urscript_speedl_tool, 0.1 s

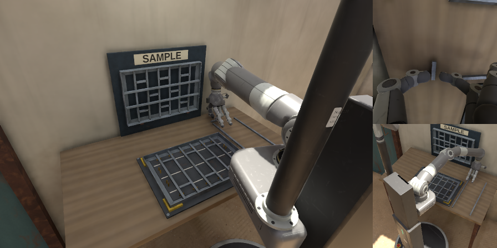R 206 658 1123, 5 99 -10, 46 -11 -88, 18, tips 0 -22 158, 30 125 157, 0 19 160, -30 125 157. Base. Camera 680, 2 53 85, 100 -3 0

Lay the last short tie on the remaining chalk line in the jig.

speedl(in_tool([0.001, -0.010, 0.054, 0.00, 0.00, 0.00]), a=5)
rq_move(225)
set_thumb([0.000, 0.000, 0.000])
set_index([0.000, 0.000, 0.000])
set_middle([0.000, 0.000, 0.000])
set_ring([0.000, 0.000, 0.000])
set_base([0.000, 0.000, 0.00])
